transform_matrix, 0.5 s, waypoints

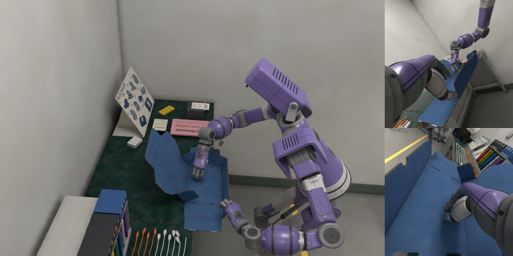R 469 -41 798, 1 0 -100, 24 97 0, 9, tips 14 34 125, 21 58 126, 4 59 125, -12 60 122. L 340 231 844, 34 -60 -72, -35 63 -69, 41, tips 15 -19 125, 21 -75 125, 4 -75 125, -12 -76 122. Base. Camera 480 1323 2065, 3 -82 -58, -100 -6 4
right matrix: -0.970 0.241 0.014 0.469 0.241 0.970 0.001 -0.041 -0.014 0.004 -1.000 0.798; gripper: 0.009; thumb: 0.014 0.034 0.125; index: 0.021 0.058 0.126; middle: 0.004 0.059 0.125; ring: -0.012 0.060 0.122
left matrix: -0.875 -0.350 0.336 0.340 -0.485 0.634 -0.603 0.231 -0.002 -0.690 -0.724 0.844; gripper: 0.041; thumb: 0.015 -0.019 0.125; index: 0.021 -0.075 0.125; middle: 0.004 -0.075 0.125; ring: -0.012 -0.076 0.122
base: 0.000 0.000 0.000

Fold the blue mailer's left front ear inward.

right matrix: -0.970 0.241 0.000 0.464 0.241 0.970 0.001 -0.041 0.000 0.001 -1.000 0.785; gripper: 0.011; thumb: 0.025 0.033 0.125; index: 0.021 0.060 0.126
left matrix: -0.874 -0.347 0.340 0.328 -0.486 0.620 -0.616 0.196 0.003 -0.704 -0.711 0.841; thumb: 0.015 -0.018 0.125; ring: -0.012 -0.075 0.122
